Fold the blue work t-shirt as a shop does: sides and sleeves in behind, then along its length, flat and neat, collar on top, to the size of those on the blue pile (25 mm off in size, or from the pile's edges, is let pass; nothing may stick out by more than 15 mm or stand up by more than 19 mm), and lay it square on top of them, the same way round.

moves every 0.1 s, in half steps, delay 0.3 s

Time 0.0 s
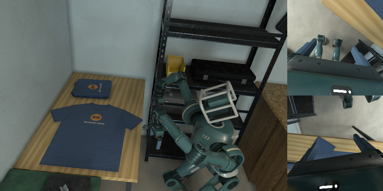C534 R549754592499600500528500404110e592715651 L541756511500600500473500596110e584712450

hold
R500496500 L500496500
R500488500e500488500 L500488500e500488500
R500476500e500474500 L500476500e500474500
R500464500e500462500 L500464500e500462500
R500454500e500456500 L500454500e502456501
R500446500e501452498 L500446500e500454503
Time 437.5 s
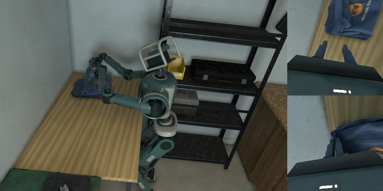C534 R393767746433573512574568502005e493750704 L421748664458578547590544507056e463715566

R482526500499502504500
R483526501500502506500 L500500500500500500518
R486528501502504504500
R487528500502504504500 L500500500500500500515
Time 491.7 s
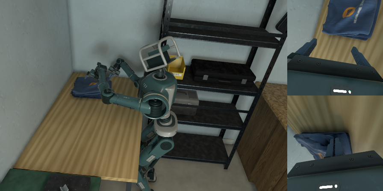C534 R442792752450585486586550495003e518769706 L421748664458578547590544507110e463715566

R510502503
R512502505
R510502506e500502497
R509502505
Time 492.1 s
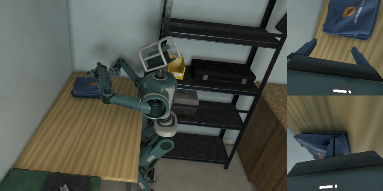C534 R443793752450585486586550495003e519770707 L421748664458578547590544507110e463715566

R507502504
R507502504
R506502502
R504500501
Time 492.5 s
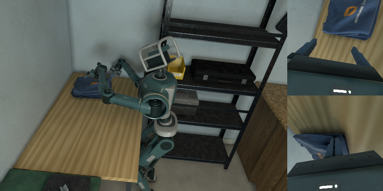C534 R446793753450585486586550495003e519770706 L421748664458578547590544507110e463715566

hold
hold
hold
hold
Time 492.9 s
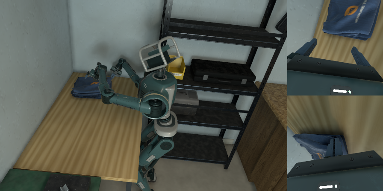C534 R446793754450585486586550495003e520770707 L421748664458578547590544507110e463715566

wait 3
R502502501500500500510
R504502501
R506502500
R506500500500500500504
R504502498
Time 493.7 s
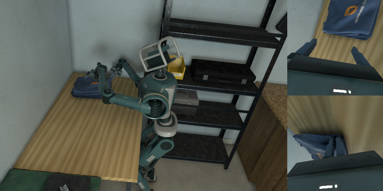C534 R447793754450585486586550495013e520770707 L421748664458578547590544507110e463715566

R504502498
hold
R502500501
hold
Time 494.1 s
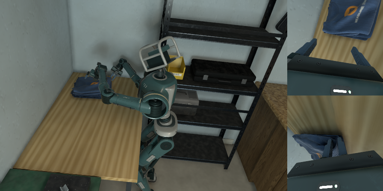C534 R448793754450585486586550495017e521771706 L421748664458578547590544507110e463715566

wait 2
R500498503
R501496508
R498494514
R498490517
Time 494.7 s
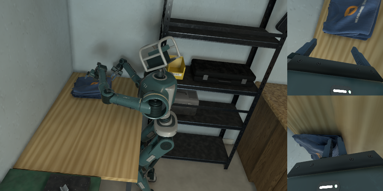C534 R448793754450585486586550495017e521771707 L421748664458578547590544507110e463715566

R497480519
R497474516500500500506
R497470513
R495470506500500500509
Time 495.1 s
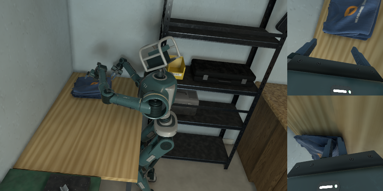C534 R448791757450585486586550495017e520768709 L421748664458578547590544507110e463715566

R492468501502500501500
R490466497504502501509
R490466494504502501500
R488470490507504501508
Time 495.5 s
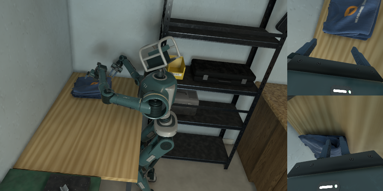C534 R447784759449585486586550495029e518765711 L421748664458578547590544507110e463715566

R486472488507504501500
R486472485507504501506
R485472487507504501500
R483474486506502500505
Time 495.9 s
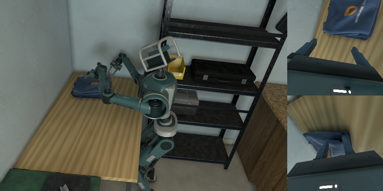C534 R444778757449585491586551495046e517764711 L421748664458578547590544507110e463715566

R485474484504502501500e482496493
R485474484506502500504e482498493
R482478482
R482478482504498498503
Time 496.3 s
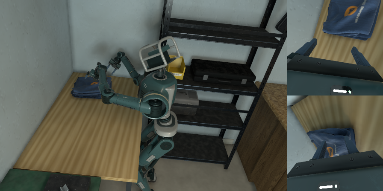C534 R441773754448586496586551495057e514764710 L421748664458578547590544507110e463715566

R483480480504498498500
R484482481504498498500
R484486481
R486488485503498500500
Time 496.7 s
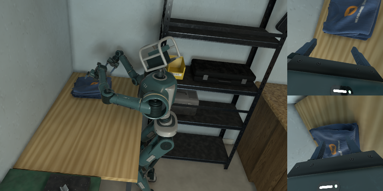C534 R437767750449586499586551497064e511763709 L421748664458578547590544507110e463715566

R489492488
R494494492
hold
R498500499
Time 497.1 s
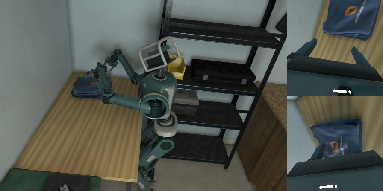C534 R435765747450586500586550499064e509762709 L421748664458578547590544507110e463715566

hold
hold
R494496498501500498503
R488492495501500498506
R482488493500498497500
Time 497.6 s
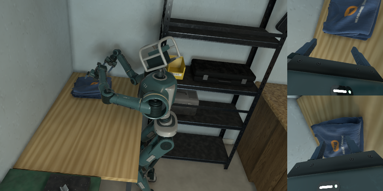C534 R434764746450586500586550499064e509762708 L421748664458578547590544507110e463715566

R475484489500498497505
R469480487500498494500
R463478484500498494505
R459476483501498496500
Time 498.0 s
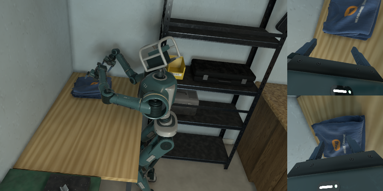C534 R430762745451587500587549500075e506759709 L421748664458578547590544507110e463715566

R457474482501498496505
R457474482500498494500
R457474482500498494505
R455474482500498494500
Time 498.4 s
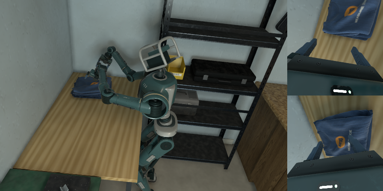C534 R422757741455589500589545502085e498752708 L421748664458578547590544507110e463715566

R455474482501498496504
R459474483501498496500
R462476483501498496503
R465478486500498497500
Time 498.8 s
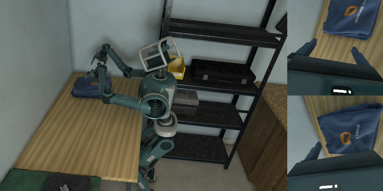C534 R413751737459591499591541503094e490743706 L421748664458578547590544507110e463715566

R471482488500498497500
R478486492
R485492493
R493496496500500500500
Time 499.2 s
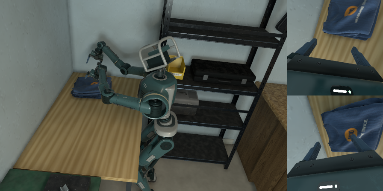C534 R405746733462592498592538505097e484734703 L421748664458578547590544507110e463715566

hold
hold
hold
L503504503503500500500
